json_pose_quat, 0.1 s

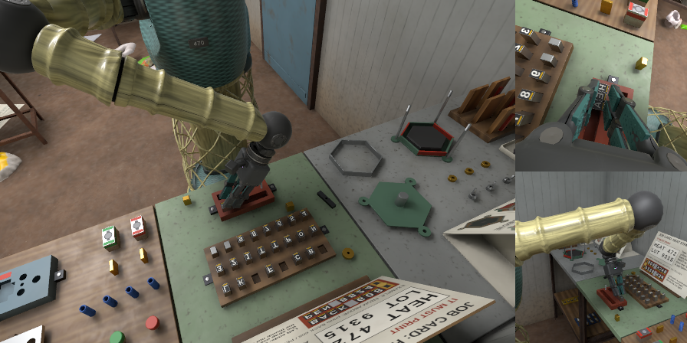R 635 2 911, 10 -55 -83, -98 -17 0, 20. Base. Camera 1083 15 1529, -64 9 -76, 22 97 -6
{"arm": {"position": [0.635, 0.002, 0.911], "rotation": [0.187, 0.732, -0.615, 0.226], "gripper": 0.020}, "base": [0.000, 0.000, 0.000]}

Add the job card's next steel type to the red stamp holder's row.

{"arm": {"rotation": [0.187, 0.732, -0.615, 0.225], "gripper": 0.030}}
